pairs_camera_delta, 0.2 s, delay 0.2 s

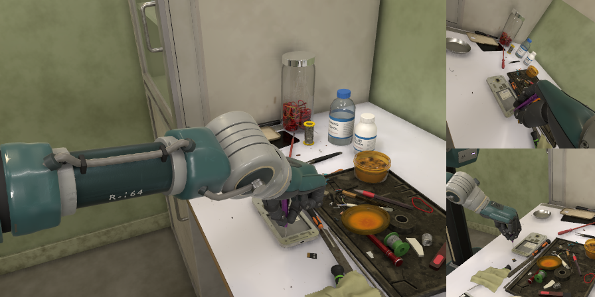R 94 103 581, 13 80 59, 62 -52 58, 0, tips 15 40 124, 25 56 126, 6 51 124, -10 41 61, -21 40 55. Camera 447, -8 -87 -49

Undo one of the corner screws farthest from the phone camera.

position x=-2 y=+0 z=+2 rotation rx=+2.2 ry=+20.2 rz=+11.4 thumb thumb_x=+0 thumb_y=+3 thumb_z=-1 index index_x=-1 index_y=-3 index_z=-1 middle middle_x=+0 middle_y=+0 middle_z=+0 ring ring_x=+0 ring_y=+0 ring_z=+0 little little_x=+1 little_y=+0 little_z=+0
